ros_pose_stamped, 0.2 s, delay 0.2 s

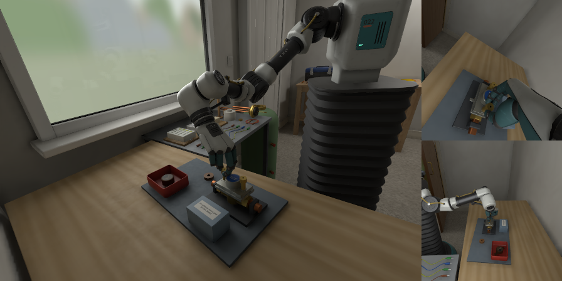R 505 -449 114, -1 0 -100, 62 78 -1, 10, tips 15 34 124, 24 58 125, 6 59 125, -10 40 63, -21 39 57. Base. Camera 962 -325 412, -87 -30 -40, -29 95 -8
pose: {position: {x: 0.5055, y: -0.4488, z: 0.1143}, orientation: {x: -0.331, y: -0.944, z: 0.002, w: 0.005}}
gripper: {position: 0.0098}
thumb: {thumb_x: 0.0149, thumb_y: 0.0337, thumb_z: 0.1240}
index: {index_x: 0.0241, index_y: 0.0580, index_z: 0.1253}
middle: {middle_x: 0.0061, middle_y: 0.0590, middle_z: 0.1253}
ring: {ring_x: -0.0097, ring_y: 0.0400, ring_z: 0.0632}
little: {little_x: -0.0210, little_y: 0.0392, little_z: 0.0566}
base: {forward: 0.0000, left: 0.0000, turn_left: 0.000}

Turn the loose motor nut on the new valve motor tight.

pose: {position: {x: 0.5044, y: -0.4483, z: 0.1146}, orientation: {x: -0.655, y: -0.756, z: 0.003, w: 0.003}}
gripper: {position: 0.0000}
thumb: {thumb_x: 0.0168, thumb_y: 0.0513, thumb_z: 0.1179}
index: {index_x: 0.0221, index_y: 0.0476, index_z: 0.1214}
middle: {middle_x: 0.0059, middle_y: 0.0495, middle_z: 0.1209}
ring: {ring_x: -0.0097, ring_y: 0.0400, ring_z: 0.0585}
little: {little_x: -0.0208, little_y: 0.0396, little_z: 0.0534}
base: {forward: 0.0001, left: -0.0001, turn_left: 0.000}
